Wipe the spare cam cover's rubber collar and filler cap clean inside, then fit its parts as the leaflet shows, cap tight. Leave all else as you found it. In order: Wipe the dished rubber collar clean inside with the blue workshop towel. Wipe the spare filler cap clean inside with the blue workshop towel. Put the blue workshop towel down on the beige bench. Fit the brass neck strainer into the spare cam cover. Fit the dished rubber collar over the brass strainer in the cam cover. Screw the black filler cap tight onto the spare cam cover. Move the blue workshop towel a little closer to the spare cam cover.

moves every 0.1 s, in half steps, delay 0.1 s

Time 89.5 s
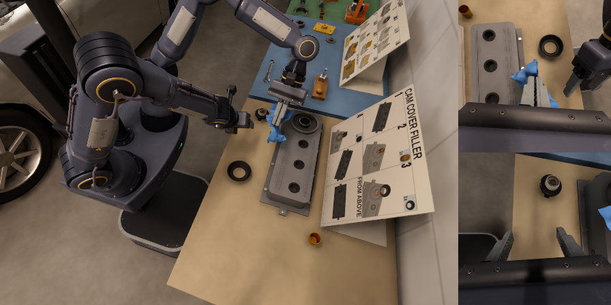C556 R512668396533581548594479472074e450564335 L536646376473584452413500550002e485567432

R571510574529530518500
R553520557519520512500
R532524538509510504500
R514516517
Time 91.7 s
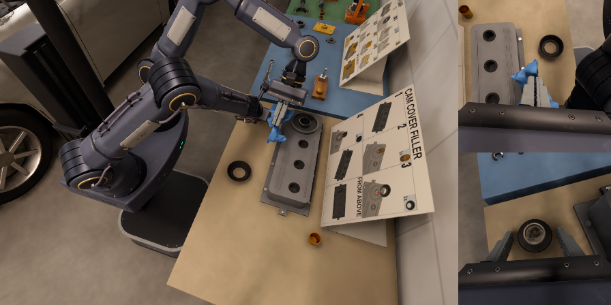C556 R533681421534575557586500449074e469584350 L536646376473584452413500550002e485567432

hold
R498498499500500500460
R500498498500500500460
R498498499500500500460
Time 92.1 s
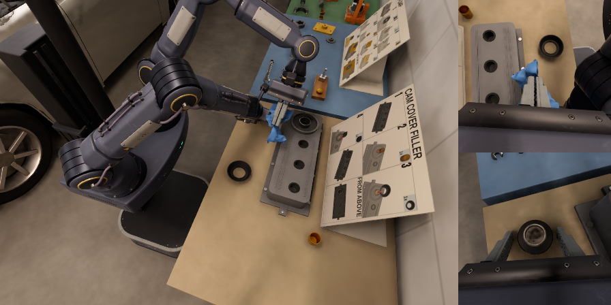C556 R533682421534575557586500449074e469585350 L536646376473584452413500550002e485567432

hold
R498498499501500498460
R498498499501500498460
R498498499500500500490
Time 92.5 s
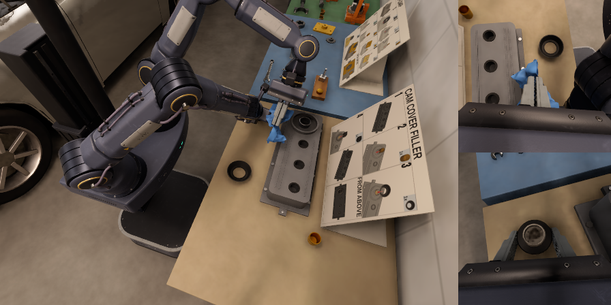C556 R533682421534574558586500449055e470585350 L536646376473584452413500550002e485567432

R498498499500500500490
R498498500500500500490
R500498498
hold
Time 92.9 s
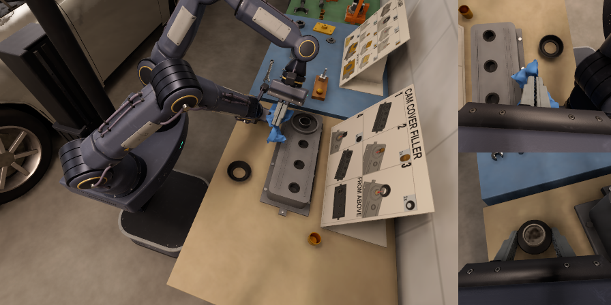C556 R533682421534574558586500449055e470585349 L536646376473584452413500550002e485567432

hold
hold
hold
R495474497
R489452488500502500500
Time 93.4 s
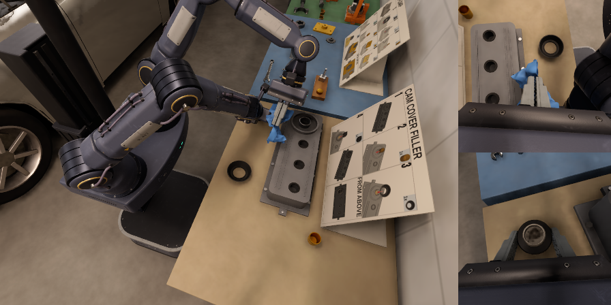C556 R533682421534574558586500449055e470585350 L536646376473584452413500550002e485567432

R470446460500504500500
R451458432500506500500
R442466413500508500500
R437472410500508500500
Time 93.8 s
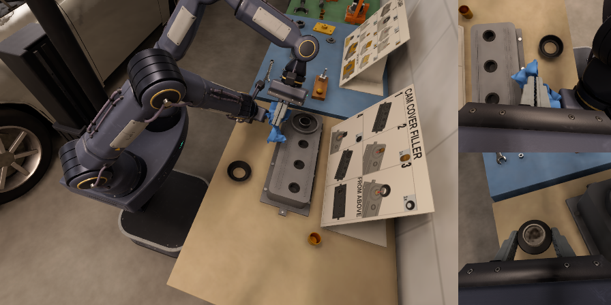C556 R527672411537574556584500446055e463575343 L536646376473584452413500550002e485567432

R435478407500508500500
R435480407499508502500
R434480405499508502500
R436480406500508500500
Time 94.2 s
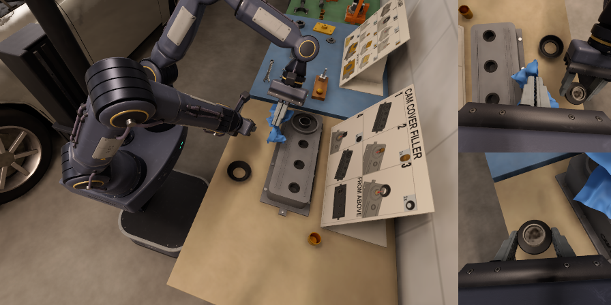C556 R514667392540574554581500441055e454567324 L536646376473584452413500550002e485567432

R440482403500510500500
R443482400500510500500 L498496499
R449482399500508502500 L493476496500502498500
R455482396500508502500e412486443 L488456484
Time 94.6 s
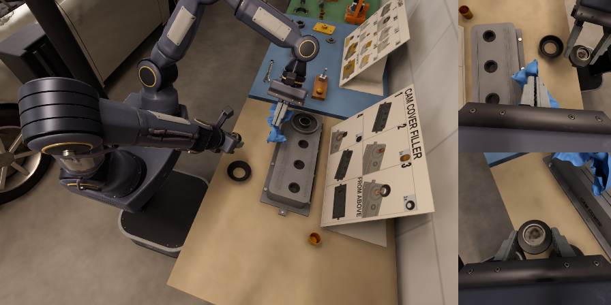C556 R502663371544574551576499435055e440562307 L536646376473584452413500550002e485567432

R460480392500510500500e409486454 L471444457495506495500
R466480393498510500500e411488472 L454444429490512494500
R474480391498508500500e419488487 L445448415488514493500
R480482390500508502500e428490499 L444452411488514493500
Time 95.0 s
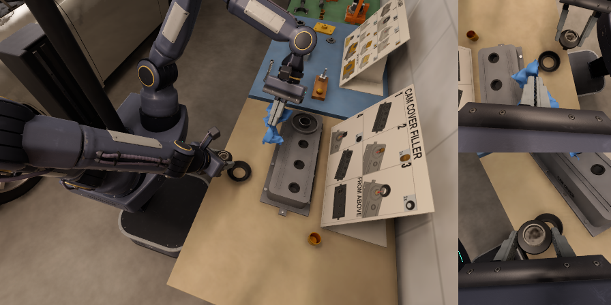C556 R494659349547574548572499430055e420559297 L529635365473583450416506555002e481563431

R483482387500508500500 L443456407487514491500
R485480386500508500500 L440460405487514491500
R487480386500510500500 L438464406487512491500
R486482390498510500500 L439470408490512492500
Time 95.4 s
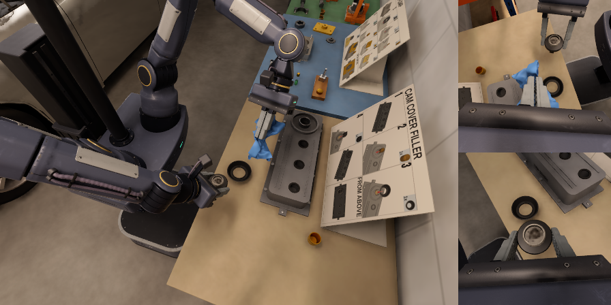C556 R491655325549574545568500426055e406557298 L518626345473580446423516562002e476561428

R487482392498508500500 L438478406490512494500
R487482396500508500500 L437484402490512494500
R491486418500506500500 L440492403490510494500
R492488442 L437498402490508494500
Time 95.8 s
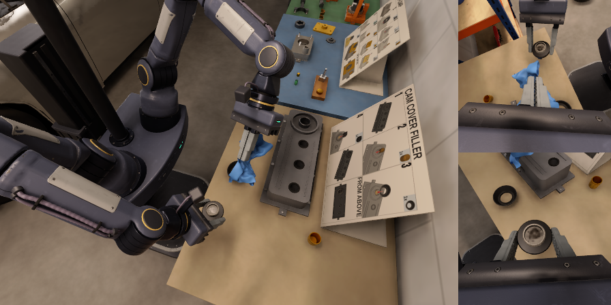C556 R489651303552574542563500422055e402557298 L505622325472578443429523567002e475560420

R495494472498502500500 L438504406490508494500
L439510408492508494500
L442524411492508494500
L447538418493506496500
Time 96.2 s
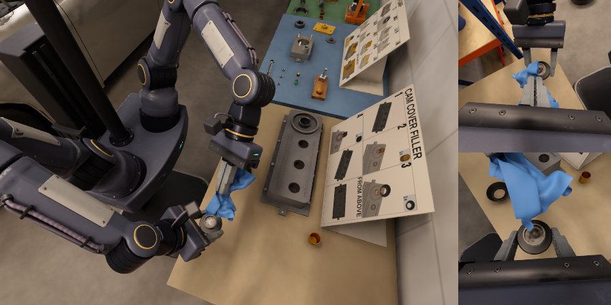C556 R488650297552575541562499421055e402557298 L492624304472576441435530570002e474562409

L465562449495504497500
L484578477
L498568499
L499546504
